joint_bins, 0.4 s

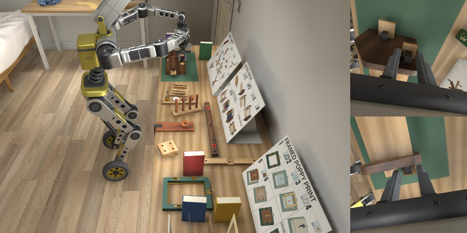R joints 98 5 -102 62 108 -71 -26, 535 46 141, 4 24 -97, 98 -18 0, 30. L joints 102 33 -112 58 111 -82 -79, 576 263 140, -2 -7 -100, 98 -19 0, 30. Torso joints 356. Base. Camera 153 -1630 1068, 15 75 -65, 98 -19 0

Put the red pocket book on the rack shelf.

136 131 135 129 131 117 128 69 136 127 134 122 129 115 126 69 128 128 128 128
